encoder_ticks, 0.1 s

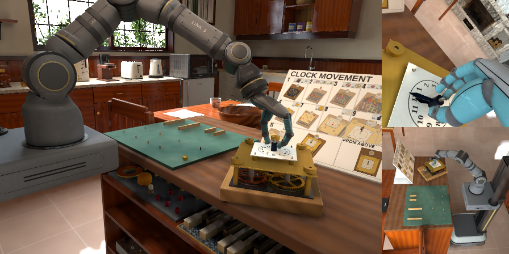R joints 6 41 -43 94 -2 27 51, 429 -379 122, 1 -1 -100, 10 -99 1, 22, tips 12 22 104, 20 57 105, 5 57 105. Torso joints 595. Base. Camera -142 -713 323, 65 71 -26, 74 -67 1
2115,2513,1557,3115,2030,2359,2625,22,12,22,104,20,57,105,5,57,105,595,0,0,2048

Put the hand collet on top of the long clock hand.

2114,2505,1555,3113,2028,2367,2622,23,12,21,104,20,58,105,5,58,105,595,0,0,2048
